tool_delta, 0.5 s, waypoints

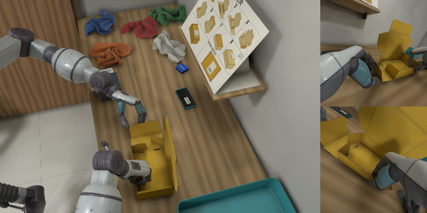R -102 1192 573, -12 99 -3, 96 12 26, 0, tips 24 48 153, 28 66 153, 6 64 153. L -128 1177 846, 17 67 -72, -98 21 -4, 34, tips 21 -31 153, 30 -85 155, 6 -85 154. Base. Camera 1239, 0 78 63, 100 0 0

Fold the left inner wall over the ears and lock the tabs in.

R497500509502500501500t502532485i501482492m501492496 L506497493500500500500t500500500i500499500m500499500
